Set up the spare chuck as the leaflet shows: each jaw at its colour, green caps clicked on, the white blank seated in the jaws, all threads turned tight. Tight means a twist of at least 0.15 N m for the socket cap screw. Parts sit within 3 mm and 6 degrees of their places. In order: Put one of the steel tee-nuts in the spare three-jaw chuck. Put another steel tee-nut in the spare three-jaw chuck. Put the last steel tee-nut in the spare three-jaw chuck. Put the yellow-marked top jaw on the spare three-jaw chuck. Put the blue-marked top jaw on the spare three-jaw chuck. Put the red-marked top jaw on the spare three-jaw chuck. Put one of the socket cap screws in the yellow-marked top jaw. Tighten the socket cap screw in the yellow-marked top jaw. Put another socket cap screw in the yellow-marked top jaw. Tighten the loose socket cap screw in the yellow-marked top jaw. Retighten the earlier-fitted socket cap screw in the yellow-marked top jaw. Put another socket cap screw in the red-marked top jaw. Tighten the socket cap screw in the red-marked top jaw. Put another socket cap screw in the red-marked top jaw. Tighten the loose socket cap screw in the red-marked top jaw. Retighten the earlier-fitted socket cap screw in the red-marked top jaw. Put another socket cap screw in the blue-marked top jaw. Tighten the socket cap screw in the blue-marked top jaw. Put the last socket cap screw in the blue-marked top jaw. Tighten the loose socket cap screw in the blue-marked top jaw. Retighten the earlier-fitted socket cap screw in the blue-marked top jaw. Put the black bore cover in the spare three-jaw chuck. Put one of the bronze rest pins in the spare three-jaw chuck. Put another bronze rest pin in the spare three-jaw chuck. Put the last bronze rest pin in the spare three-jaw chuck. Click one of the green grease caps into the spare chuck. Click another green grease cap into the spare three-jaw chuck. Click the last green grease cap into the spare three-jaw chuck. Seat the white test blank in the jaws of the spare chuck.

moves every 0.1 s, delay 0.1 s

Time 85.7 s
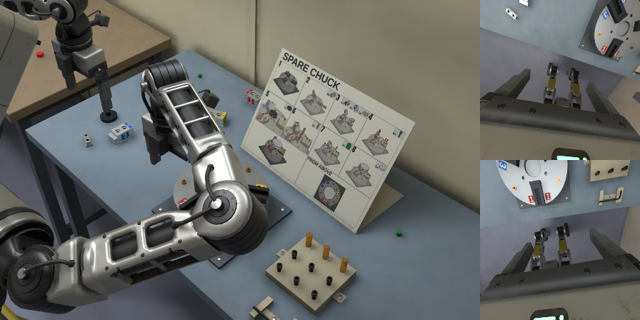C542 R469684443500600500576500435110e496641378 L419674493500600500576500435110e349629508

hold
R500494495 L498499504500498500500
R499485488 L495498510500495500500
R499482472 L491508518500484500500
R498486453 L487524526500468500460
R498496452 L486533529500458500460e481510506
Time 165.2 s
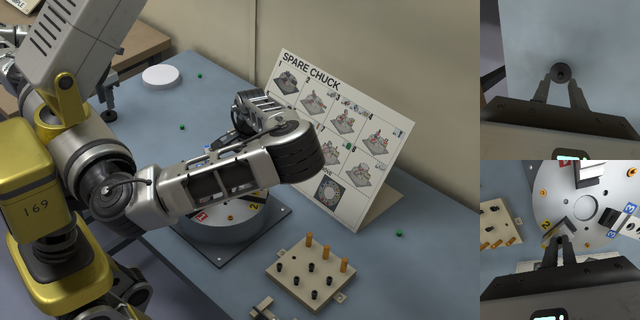C542 R505724480500600500436500577010e520643414 L401746582499600500569500428034e336674556

R500500500500559500500
R500500500500559500500
R500500500500559500500e494488505
R500500500500554501500
R500500500500534501500
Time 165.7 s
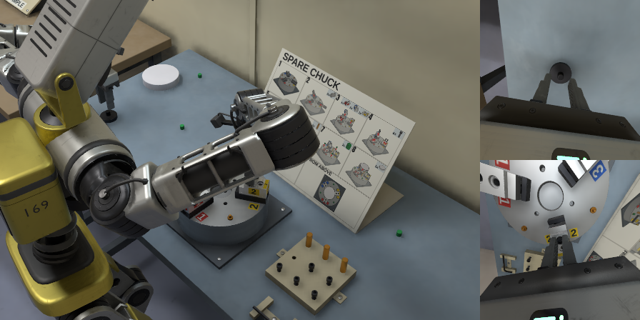C542 R505724480500600500539500592010e517637416 L400745582499600500569500428034e335675556

R500500500500512500500
R500500500500502500500
hold
R500500500500496500512
R500500500500475500500
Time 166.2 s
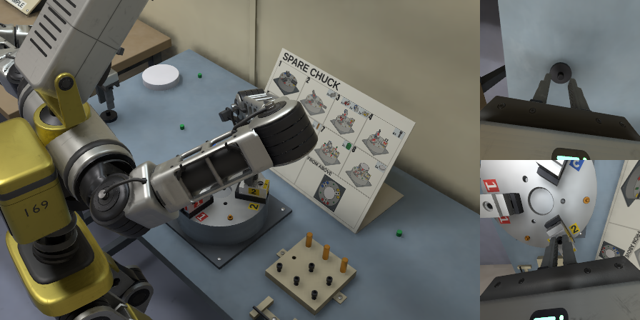C542 R505724480500600500557500582010e516636417 L400745582499600500569500428034e335675556

R500500500500453500500
R501500500500443500500e505509496
R500500500500442499500
R499500500500441499500
R500500500500441500500
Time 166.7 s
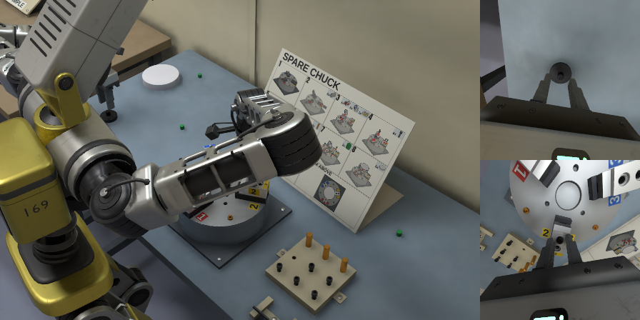C542 R505724480500600500470500595022e518640415 L400745582500600500569500428034e335674556

R501500500500441500500e503508497
R500500500500441500500
R499500500500441500500
R500500500500441500500e503507498
R500500500500441500500
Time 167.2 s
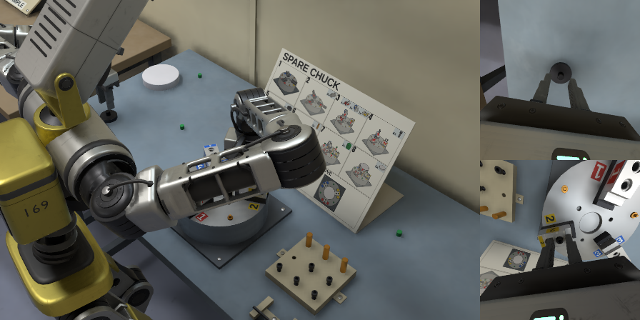C542 R505724480500600500401500515022e521645414 L400745582499600500569500428034e335675556

R500500500500441500500
R500500500500441500500e502507498
R500500500500441500500
R500500500500441500500
R500500500500441500500e502505498
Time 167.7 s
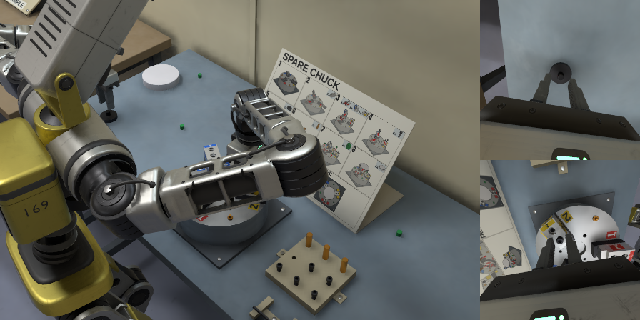C542 R505724480500600500443500418022e522649413 L400746582499600500569500428034e335675556

R500500500500441500500
R500500500500441500500
R500500500500441500500e501504499
R500500500500441500500
R500500500500441500500
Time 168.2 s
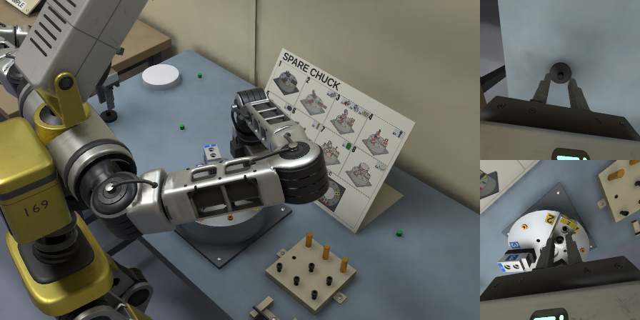C542 R505724480500600500548501412022e523652412 L401745582499600500569500428034e335674556

R500500500500441500500e501504499
R500500500500441500500
R500500500500449499478
R500500500500490500500
R500500500500534500500e499495501
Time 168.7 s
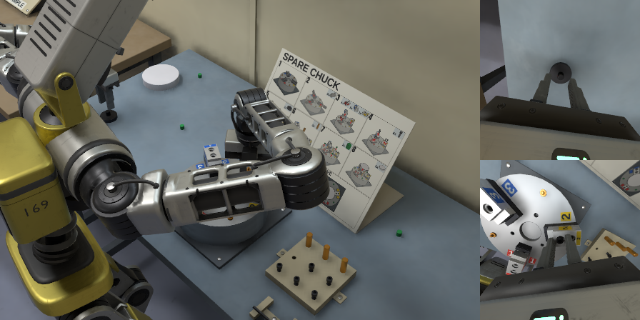C542 R505724480500600500600500490011e523655411 L400746582499600500569500428034e335674556

R500500500500555500500
R500500500500559500500
R500500500500560500500e498493502
R500500500500559500500
R500500500500559500500
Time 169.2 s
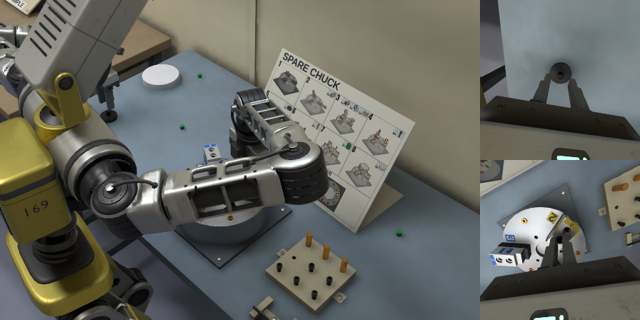C542 R505724480500600500543500410010e523652412 L400746582499600500569501428034e335674556

R500500500500559500500
R500500500500559501500e498493502
R500500500500559501500
R500500500500559500500
R500500500500559500500e498494501
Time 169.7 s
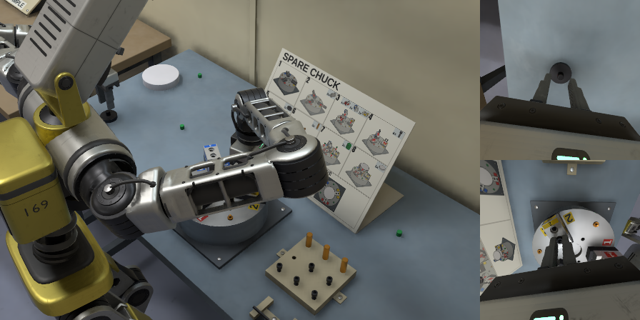C542 R505724480500600500439500421010e522649412 L400745582500600500569500428034e335674556

R500500500500559500500
R500500500500559500500e497491502
R500500500500559500500
R500500500500559500500
R500500500500559500500e497492502
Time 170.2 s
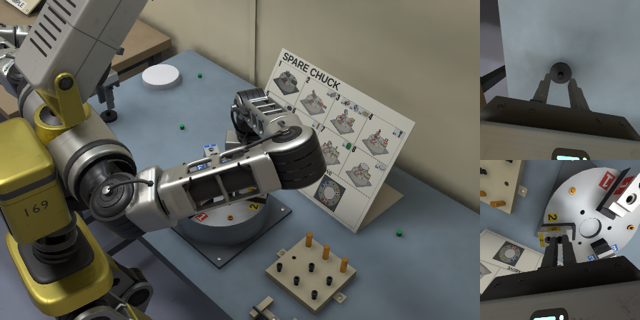C542 R505724480500600500402500520010e521645413 L400745582499600500569500428034e335675556

R500500500500559500500
R500500500500559500500
R500500500500559500500e496489503
R500500500500559500500
R500500500500560500500
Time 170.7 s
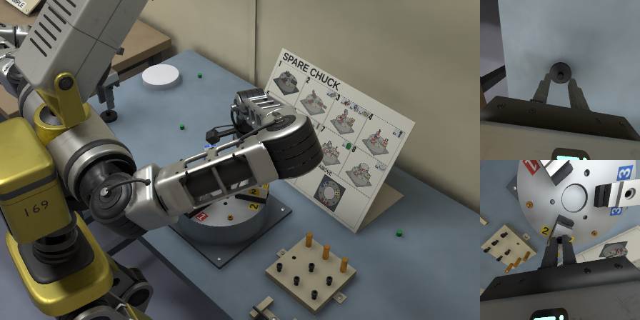C542 R505724480500600500474500597010e519641415 L401745582500600500569500428034e335674556

R500500500500560500500e494489504
R500500500500555500500
R500500500500534500500
R500500500500512500500
hold
